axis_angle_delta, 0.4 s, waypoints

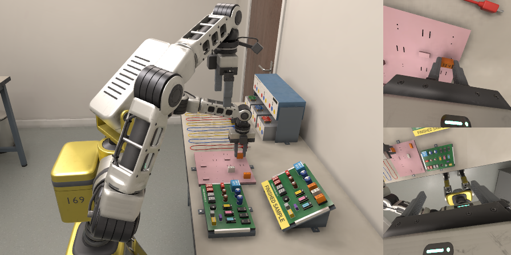R 338 52 476, 0 0 -100, 0 -100 0, 110. L 525 430 30, 0 0 -100, 100 -4 0, 28. Base. Camera 149 -753 793, 11 88 -46, 99 -12 1

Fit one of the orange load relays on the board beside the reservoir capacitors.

right position: 0.0 0.0 0.0
left position: -0.3 -1.3 5.0; rotation: 0.11 -0.99 -0.01 0.2; gripper: 0.0
